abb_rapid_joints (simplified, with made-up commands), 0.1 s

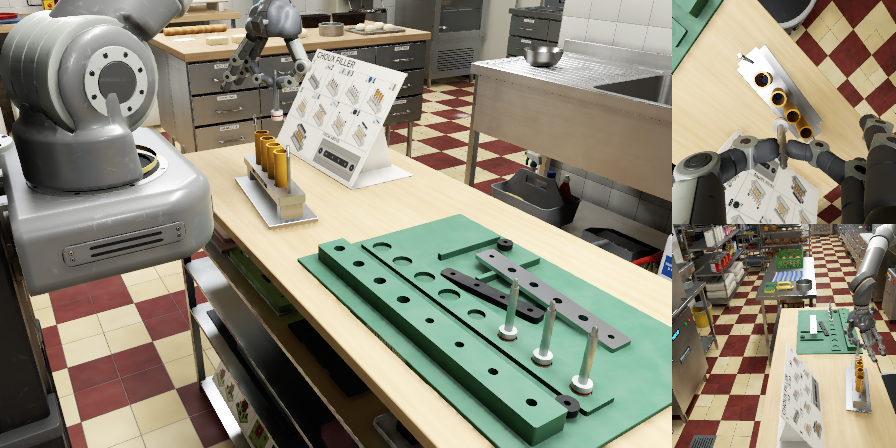R joints -22 48 41 76 -51 80 -89, 496 483 1103, -4 3 -100, -65 76 5, 5, tips 0 -17 157, 30 100 175, 0 12 160, -30 103 173. Torso joints 868. Base. Camera -19 -650 1375, 46 78 -44, 86 -51 0
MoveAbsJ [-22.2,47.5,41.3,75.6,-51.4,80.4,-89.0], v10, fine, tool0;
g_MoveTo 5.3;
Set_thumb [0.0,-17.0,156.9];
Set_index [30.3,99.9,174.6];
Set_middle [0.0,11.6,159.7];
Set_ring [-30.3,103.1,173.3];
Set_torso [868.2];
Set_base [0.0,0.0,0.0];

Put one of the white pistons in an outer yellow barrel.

MoveAbsJ [-28.7,52.7,39.9,66.6,-53.8,83.8,-92.6], v400, fine, tool0;
g_MoveTo 0.0;
Set_thumb [0.0,-6.7,151.6];
Set_index [30.3,99.6,174.7];
Set_middle [0.0,-5.8,149.6];
Set_ring [-30.3,109.1,169.4];
